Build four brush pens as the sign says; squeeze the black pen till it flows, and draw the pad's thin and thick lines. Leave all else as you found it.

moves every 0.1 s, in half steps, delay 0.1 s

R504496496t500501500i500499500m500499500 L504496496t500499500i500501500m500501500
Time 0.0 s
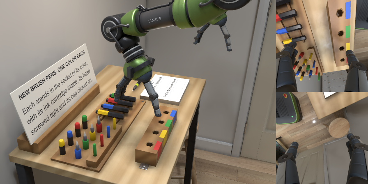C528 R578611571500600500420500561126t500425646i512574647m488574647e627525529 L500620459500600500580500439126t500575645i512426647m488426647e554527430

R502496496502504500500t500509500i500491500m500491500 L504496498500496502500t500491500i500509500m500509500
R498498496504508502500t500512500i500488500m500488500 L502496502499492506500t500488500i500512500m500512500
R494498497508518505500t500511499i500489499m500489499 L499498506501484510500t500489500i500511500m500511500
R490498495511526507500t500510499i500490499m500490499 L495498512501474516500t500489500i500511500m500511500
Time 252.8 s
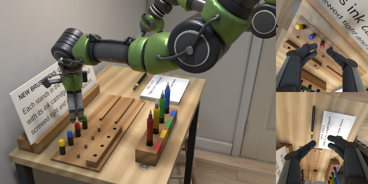C528 R513610540500600499600500493030t500476645i512523647m488523646e598561486 L454626452502600492472508596023t500521645i512480647m488480647e531549397

L502532500
L502536500
L502532500
L502524498
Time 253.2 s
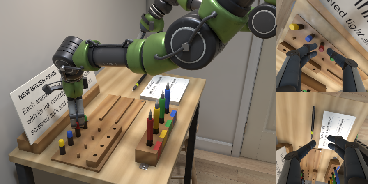C528 R512610540500600499600500493030t500476645i512523647m488523646e598561486 L454632452502600492472509596023t500521645i512480647m488480647e529547398

hold
hold
hold
Lt500496500i500505500m500504500
Lt500495500m500505500
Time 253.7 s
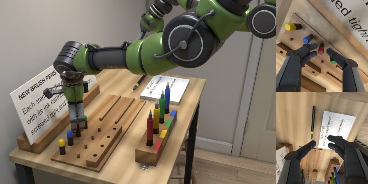C528 R513610540500600499600500493030t500476645i512523647m488523646e598561486 L454634452502600492472508596023t500521645i512480647m488480647e529547399

Lt500495500i500506500m500505500
Lt500495500i500506500m500505500
Lt500495500i500506500m500505500
Lt500495500i500506500m500505500
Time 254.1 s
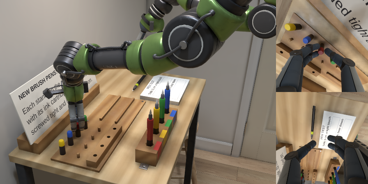C528 R512610540500600499600500493030t500476645i512523647m488523646e598561486 L454634452502600492472508596009t500514646i512488647m488487647e529547399

Lt500499500i500501500m500501500
L502500498t500492496i500506497m500506497
Lt500484492i500512494m500512494
Lt500479489i500517492m500517492
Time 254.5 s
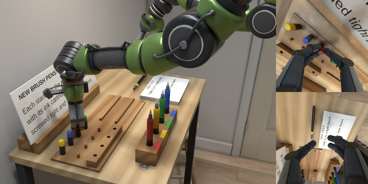C528 R513610540500600499600500493030t500476645i512523647m488523646e598561486 L454634452502600492472509596005t500512645i512490646m488488646e529547399

Lt500481490
hold
hold
Lt500483492
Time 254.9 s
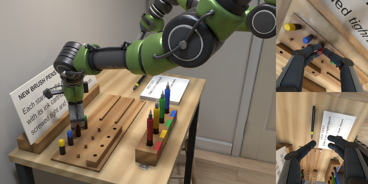C528 R513610540500600499600500493030t500476645i512523647m488523646e598561486 L454634452502600492472508596003t500510644i512490646m488489646e529547399

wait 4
L502484498
L502468498
L502444498
L502424498
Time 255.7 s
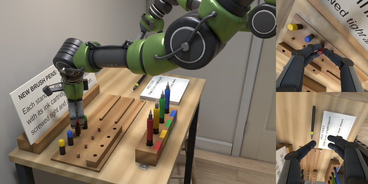C528 R512610540500600499600500493030t500476645i512523647m488523646e598561486 L455629452502600492472508596003t500510644i512490646m488489646e531548398

L509404495
L521394490500502498500
L550402480500508498500
L579422469498512500500
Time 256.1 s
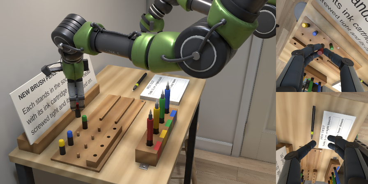C528 R513610540500600499600500493030t500476645i512523647m488523646e598561486 L457614451502600492473508596003t500510644i512490646m488489646e534551395

L602442459498516500500
L610454456500516500500
L615460454500518498500
L614462456500518498500
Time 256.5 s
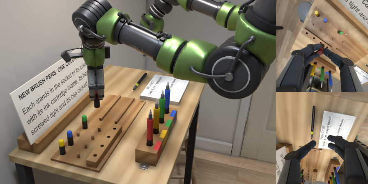C528 R513610540500600499600500493030t500476645i512523647m488523646e598561486 L474603444501600492482508598003t500510644i512490646m488489646e548557388

L612462456498518498500
L612462456498518498500
L612468456500516498500
L608476457500512498500
